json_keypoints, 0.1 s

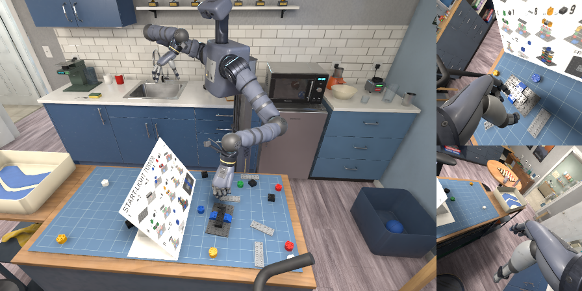R 374 11 447, 0 0 -100, 100 0 0, 96, tips 15 -12 123, 21 106 124, 4 106 125, -13 107 122, -28 104 102. L 326 594 143, -22 -13 -97, -78 -57 26, 30, tips 15 -16 125, 15 -78 126, 7 -44 74, -10 -40 66, -22 -39 59. Base. Camera 600 1169 819, -33 -75 -57, -91 41 -1
{"right": {"points": [373.8, 11.1, 566.9, 315.7, 11.2, 446.9, 431.7, 11.3, 446.8], "thumb": [14.9, -12.0, 123.1], "index": [21.1, 105.7, 124.2], "middle": [3.9, 106.3, 125.3], "ring": [-12.5, 106.7, 121.6], "little": [-28.2, 104.4, 102.2]}, "left": {"points": [352.3, 610.4, 258.7, 306.0, 579.8, 149.4, 345.0, 608.7, 136.3], "thumb": [14.8, -15.6, 124.6], "index": [14.9, -78.1, 125.6], "middle": [6.6, -43.5, 74.4], "ring": [-10.2, -40.3, 65.7], "little": [-21.6, -39.5, 59.2]}, "base": [0.0, 0.0, 0.000]}

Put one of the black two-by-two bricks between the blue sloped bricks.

{"right": {"points": [373.3, 10.5, 567.0, 315.3, 10.6, 447.0, 431.3, 10.7, 447.0]}, "left": {"points": [309.9, 588.4, 301.8, 259.5, 566.9, 192.1, 304.7, 584.9, 179.3], "thumb": [14.6, -15.8, 124.6], "index": [15.0, -78.4, 125.7], "middle": [6.6, -43.6, 73.8], "ring": [-10.3, -40.3, 65.2], "little": [-21.0, -39.7, 59.1]}}
